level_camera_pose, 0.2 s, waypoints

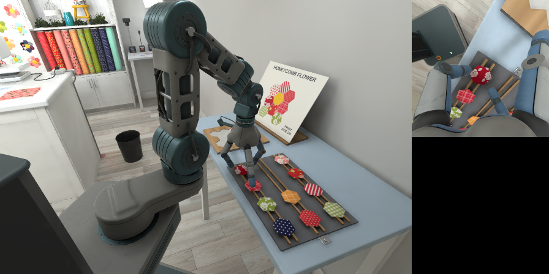R 112 481 597, 0 100 0, 99 0 10, 59, tips 0 -39 157, 124 0 139, 0 39 157, -124 0 138. Base. Camera 526, -2 52 85, 100 4 0
R528620399500600500599500510059t500500500i500500500m500500500r500500500 B500500500

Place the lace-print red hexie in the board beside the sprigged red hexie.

R528623399500600500599500510058
